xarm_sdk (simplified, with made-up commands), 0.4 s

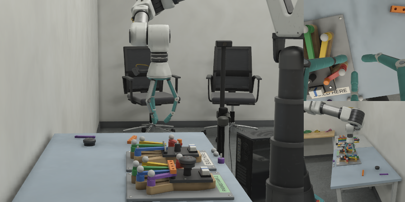R 422 -294 119, 0 0 -100, -100 -8 0, 34, tips 0 -23 200, 20 12 199, -20 12 199. Base. Camera 1692 800 458, -74 -66 -16, -66 75 0
arm.set_servo_cartesian([421.8, -294.2, 118.8, 179.8, 0.1, -85.7])
arm.set_gripper_position(165)
arm.move_thumb(0.0, -23.5, 199.7)
arm.move_index(20.3, 11.8, 199.4)
arm.move_middle(-19.8, 11.9, 199.1)
base.move(0.0, 0.0, 0.0)

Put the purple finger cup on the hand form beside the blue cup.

arm.set_servo_cartesian([402.2, -179.1, 118.7, 179.9, 0.1, -74.9])
arm.move_thumb(0.0, -22.9, 199.2)
arm.move_index(20.5, 11.8, 199.4)
arm.move_middle(-19.9, 12.0, 199.1)
base.move(0.0, -0.1, 0.0)
